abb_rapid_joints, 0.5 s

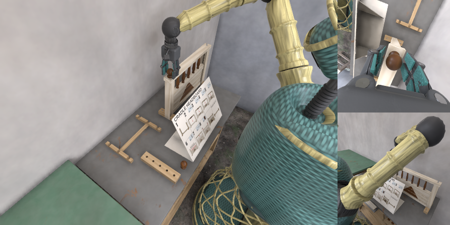R joints 139 27 54 108 129 72 144, 656 -45 360, 0 0 -100, 99 11 0, 52. Torso joints 556. Base. Camera 163 591 919, 42 -53 -74, -78 -63 2
MoveAbsJ [138.6,27.2,54.1,107.7,129.4,72.0,143.5], vmax, fine, tool0;
g_MoveTo 52.2;
Set_torso [556.5];
Set_base [0.0,0.0,0.0];

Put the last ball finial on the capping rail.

MoveAbsJ [140.3,27.4,58.2,107.0,131.6,76.3,134.9], vmax, fine, tool0;
Set_base [0.1,0.1,0.0];
